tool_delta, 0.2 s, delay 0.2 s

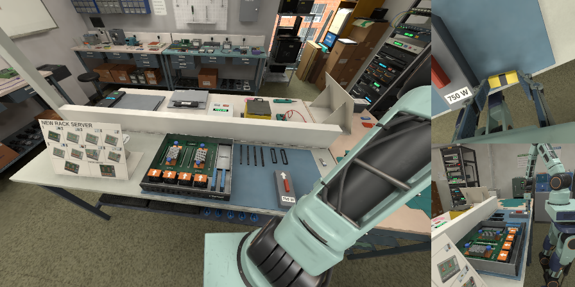R 424 654 230, 0 100 0, 95 0 -30, 67. Base. Head -1 47. Camera 698, 0 73 68, 100 0 0

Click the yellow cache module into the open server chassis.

R501493463500500500488 B500500500
